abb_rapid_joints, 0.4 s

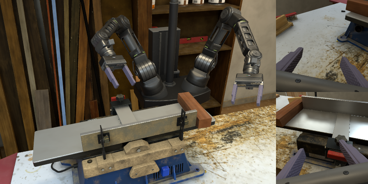R joints 0 -38 -29 119 15 49 102, 402 -405 270, 81 25 -53, 41 -89 19, 82. L joints -49 1 -48 122 66 24 64, 576 96 189, 67 -57 -47, -72 -67 -21, 91. Torso joints 536. Camera 1299 -598 730, -84 24 -48, 28 96 -1
T_ROB_R: MoveAbsJ [0.4,-37.6,-29.5,119.0,14.7,49.1,102.1], vmax, fine, tool0;
T_ROB_R: g_MoveTo 82.0;
T_ROB_L: MoveAbsJ [-49.0,0.9,-48.3,122.1,66.1,24.4,63.9], vmax, fine, tool0;
T_ROB_L: g_MoveTo 90.5;
Set_torso [536.2];

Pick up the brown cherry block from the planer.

T_ROB_R: MoveAbsJ [-6.6,-38.0,-31.9,116.9,14.5,55.4,93.3], vmax, fine, tool0;
T_ROB_R: g_MoveTo 88.4;
T_ROB_L: MoveAbsJ [-55.4,-2.4,-35.5,126.1,74.6,-0.3,74.5], vmax, fine, tool0;
